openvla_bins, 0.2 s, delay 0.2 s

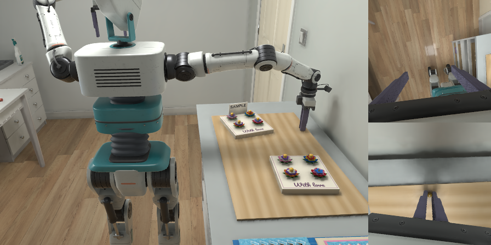R 569 22 1416, 4 88 47, -16 47 -87, 13. L -365 -446 1482, 3 89 46, 100 -2 -4, 128. Base. Camera 1560, -3 -89 -46

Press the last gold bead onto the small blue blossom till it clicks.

124 130 107 128 128 128 0 128 128 128 128 128 128 255 128 128 128
